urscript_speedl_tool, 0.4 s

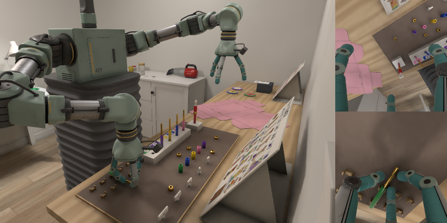R -118 435 549, 0 100 0, -54 0 -84, 28, tips 0 -22 147, 19 11 147, -19 11 147. L 240 179 887, 0 100 0, -54 0 -84, 142, tips 0 82 147, 71 -41 147, -71 -41 147. Base. Camera 1274, 0 35 94, 100 0 0

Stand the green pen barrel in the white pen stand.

speedl(in_tool([0.000, 0.000, 0.013, 0.00, 0.00, 0.00]), a=5) # right
rq_move(205) # right
set_thumb([0.000, 0.000, 0.000]) # right
set_index([0.000, 0.000, 0.000]) # right
set_middle([0.000, 0.000, 0.000]) # right
speedl(in_tool([0.001, 0.000, 0.000, 0.00, 0.00, 0.00]), a=5) # left
rq_move(0) # left
set_thumb([0.000, 0.000, 0.000]) # left
set_index([0.000, 0.000, 0.000]) # left
set_middle([0.000, 0.000, 0.000]) # left
set_base([0.000, 0.000, 0.000])
